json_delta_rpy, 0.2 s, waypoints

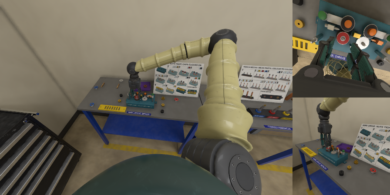R 670 -333 119, -1 0 -100, -67 -74 0, 43. Base. Head -35 45. Camera 117 -48 703, 58 -40 -71, -57 -82 0

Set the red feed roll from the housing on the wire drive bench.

{"arm": {"position": {"x": -0.1, "y": 0.8, "z": -11.4}}}
